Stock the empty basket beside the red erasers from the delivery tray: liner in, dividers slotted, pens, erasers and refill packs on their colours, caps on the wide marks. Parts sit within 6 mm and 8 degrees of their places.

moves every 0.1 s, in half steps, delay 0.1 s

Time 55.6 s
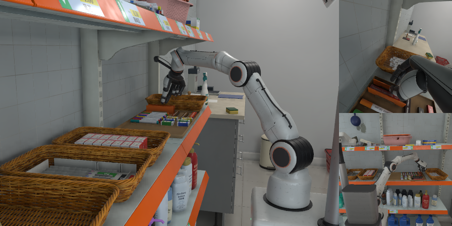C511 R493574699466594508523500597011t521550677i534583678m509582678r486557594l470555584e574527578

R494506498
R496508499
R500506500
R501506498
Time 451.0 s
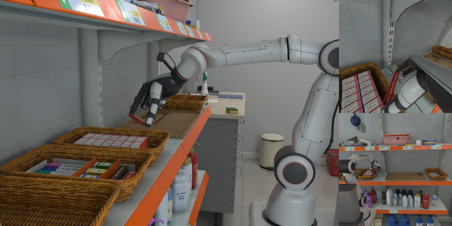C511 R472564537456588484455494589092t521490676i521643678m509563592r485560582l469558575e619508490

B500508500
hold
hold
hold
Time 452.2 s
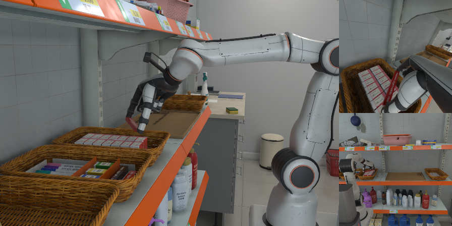C511 R470563514460591494467492594092t521490676i521643678m509563592r485560582l469558575e614507493

R488500391508524490500
R490504391508524490500
R489506393506522489500
R490510396504522491500
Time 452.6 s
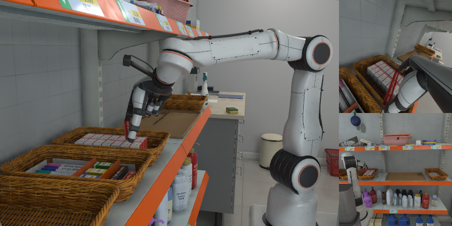C511 R468563492466593509485485598092t521490676i521643678m509563592r485560582l469558575e597505492

R490514396502524490500
R489520398498526489500
R489524400492526486500
R491532411489524485500
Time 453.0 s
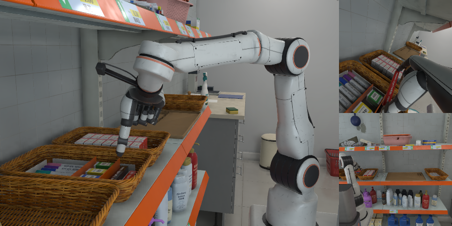C511 R467565470474595518502482598092t521490676i521643678m509563592r485560582l469558575e576508480

R491536428486520486500
R493530450486516491500
R497522467488510493500
R501514481491506496500
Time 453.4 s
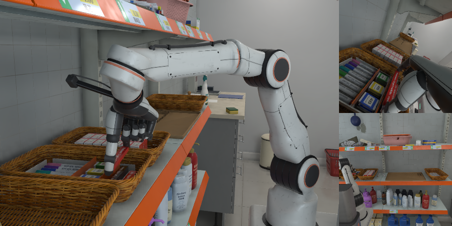C511 R465572453485598514517488598092t521490676i521643678m509563592r485560582l469558575e561516469

R501508492494504498500
R501502496
hold
R502498501
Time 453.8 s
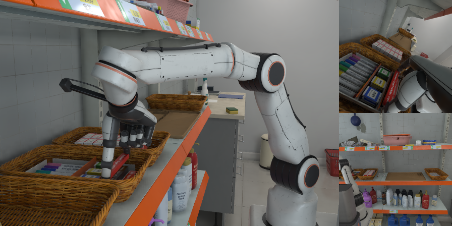C511 R465575450488599511520492598092t521490676i521643678m509563592r485560582l469558575e558518467

Rt502508502r500501499
hold
hold
hold
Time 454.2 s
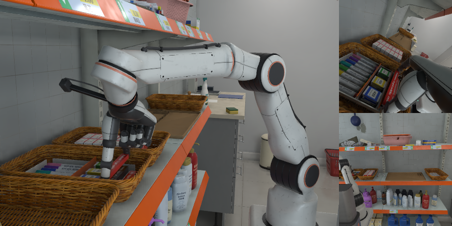C511 R465575450488599510520492598092t523490676i521643678m509563592r486560582l469558574e558518467

Rt499509502
R502500505
R503500508
hold
hold
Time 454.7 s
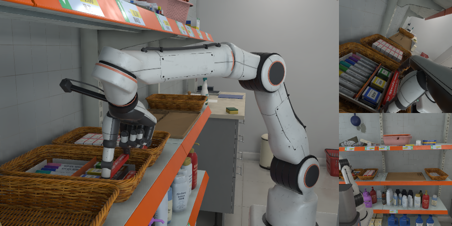C511 R465575451488599510520492598092t522490676i521643678m509563592r486560582l469558574e558517467

R504496501
R512486502502496501500
R520478503502492501500
R522490500501494498500
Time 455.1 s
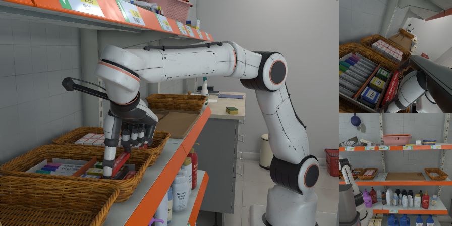C511 R466573451488599511518491598092t522490676i521643678m509563592r486560582l469558574e559517468

R518510496498500495500
R512514496496502494500
R507510498
R504504501499500497500
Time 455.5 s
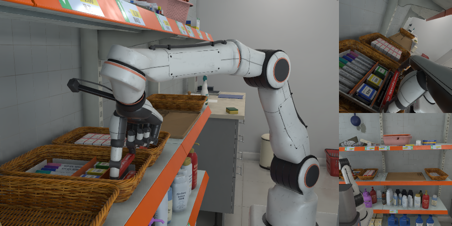C511 R470575450490599509517493598092t522490676i521643678m509563592r486560582l469558574e561515469

hold
hold
hold
hold
R506500500495500502500
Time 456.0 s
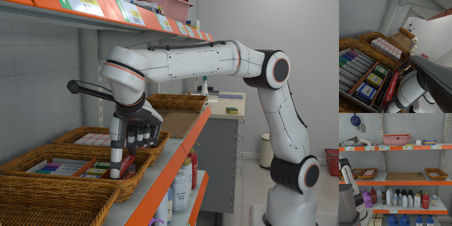C511 R470575450491599509517493598092t522490676i521643678m509563592r486560582l469558574e561516469

R508502501492502503500
R508504501490502503500
R506508500492500503500t499508502
R506512502495500502500
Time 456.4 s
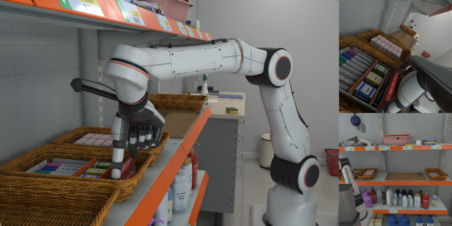C511 R471577449490599504518498598092t522490676i521643678m509563592r486560582l469558574e563514470

R506512502
hold
Rt500506501i500494501
Rt500502500i500498500
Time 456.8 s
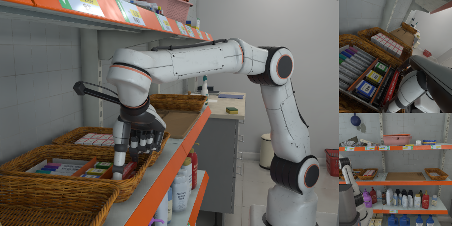C511 R471579449489599502518500598092t521490677i521642678m509563592r486560582l469558574e564514471

Rt500499500i500501500
Rt500499500i500501500
Rt500499500i500501500
Rt500498500i500502500
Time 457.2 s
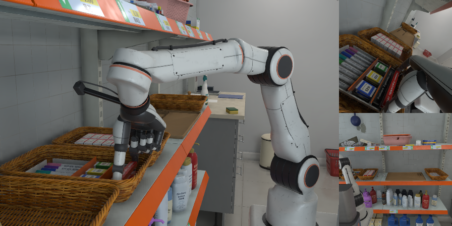C511 R471579449489599502518500598095t521488676i521644677m509563592r486560582l469558574e564514471

Rt500496499i500506499m500499502r500499502l500499502
Ri500504499m500499507r500500504l500500504
Rm500499510r500500505l500499505
Ri500501500m500500508r500500505l500500504
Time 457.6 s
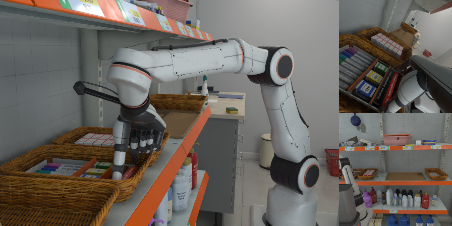C511 R471579449489599502518500598099t521484675i521648676m509562597r486560585l469558577e564514471

Rm500500506r500499503
Rr500500503l501500502
Rr500500503l501500502
Rm500500501r500500503l500500502
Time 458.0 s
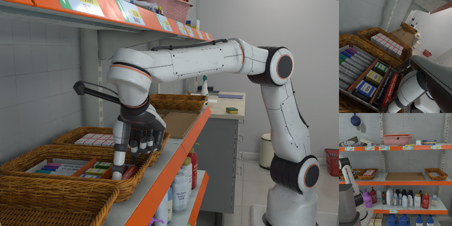C511 R471579449489599502518500598100t521484675i521648676m509562604r486559590l469557581e564514471

Rr500499502l500499502
hold
Rr500499501l501499501
Rr500499501l501499501
Rr500499501
Rr500499501
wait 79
R502480501504500501500
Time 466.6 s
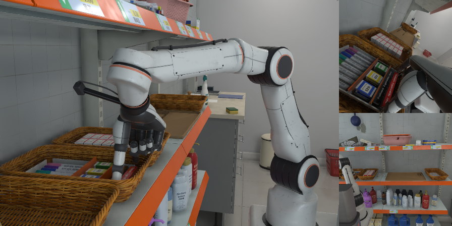C511 R471579449489599502518500598100t521484675i521648676m509562605r486557594l470555584e564514471

R501462498509500499500
R501458496514500497500
R506462496518498496500
R537458499515492501500
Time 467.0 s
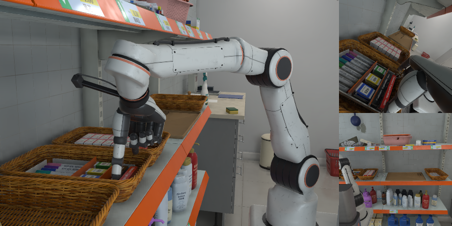C511 R471572449489599508518494598100t521484675i521648676m509562605r486557594l470555584e563515469

R571452503506486507500
R596450511498482510500
R604456514491480507500
R602464513489480502500
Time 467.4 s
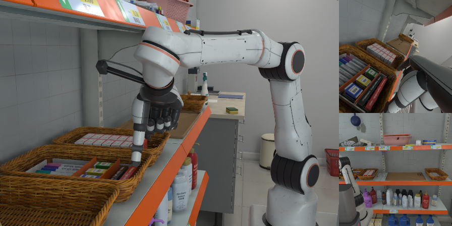C511 R484563450484598512508489599100t521484675i521648676m509562605r486557594l470555584e576509475

R596470513488482498500
R575480511491486496500
R556484510493490497500
R534490506495496496500
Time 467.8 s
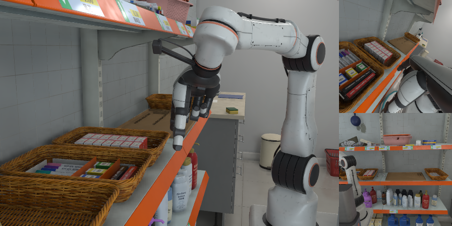C511 R503556452481598501494498600100t521484675i521648676m509562605r486557594l470555584e595505491

R520494503497498497500
hold
R503500503
R501500503
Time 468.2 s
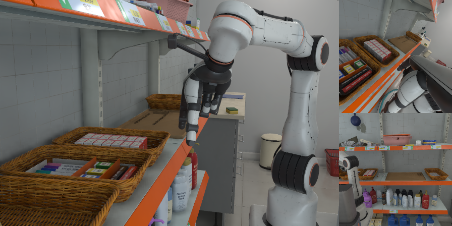C511 R508555452482598498492500600100t521484675i521648676m509562605r486557594l470555584e599505495

hold
hold
hold
hold
